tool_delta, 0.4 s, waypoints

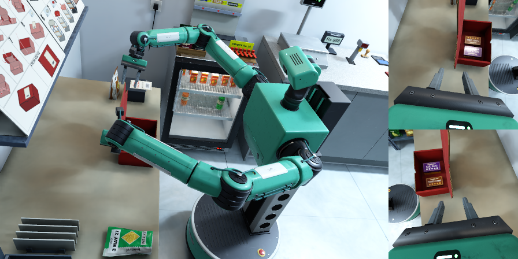R -140 841 1189, -10 82 -56, -99 -14 -2, 46. L -124 840 793, -14 82 56, 99 14 5, 47. Base. Camera 1052, 13 66 74, 98 -20 0

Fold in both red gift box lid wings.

R503498534509500503490 L499505529493499493489
